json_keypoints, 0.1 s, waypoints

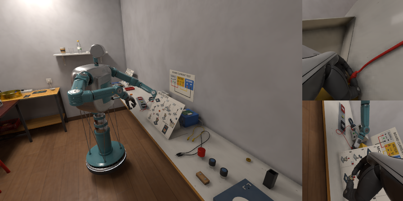R 476 -229 204, 33 -10 -94, 29 96 0, 8, tips 17 30 107, 18 63 108, 6 44 74. L 652 167 -2, 42 8 -91, -16 99 1, 2, tips 18 -34 105, 18 -59 107, 6 -44 72. Base. Camera 847 -1283 698, -19 91 -36, 98 19 -4
{"right": {"points": [437.0, -217.7, 316.7, 472.0, -242.8, 203.8, 480.2, -215.6, 203.9], "thumb": [17.5, 30.1, 106.8], "index": [18.0, 63.5, 108.2], "middle": [6.1, 43.7, 74.2]}, "left": {"points": [601.6, 158.0, 106.8, 650.0, 178.3, -1.7, 653.5, 156.6, -2.0], "thumb": [17.7, -34.4, 105.0], "index": [18.4, -58.8, 106.6], "middle": [5.9, -43.9, 72.1]}, "base": [0.0, 0.0, 0.000]}

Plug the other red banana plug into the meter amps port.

{"right": {"points": [437.2, -217.5, 317.1, 472.7, -242.5, 204.4, 481.0, -216.0, 204.5], "thumb": [17.4, 30.1, 106.2], "index": [18.0, 63.6, 108.2], "middle": [6.0, 43.8, 73.6]}, "left": {"points": [600.9, 158.4, 104.8, 649.4, 178.8, -3.6, 652.8, 159.1, -3.9], "thumb": [18.5, -36.4, 104.7], "index": [18.5, -56.0, 105.4], "middle": [5.8, -43.8, 71.2]}, "base": [0.4, -0.5, 0.001]}
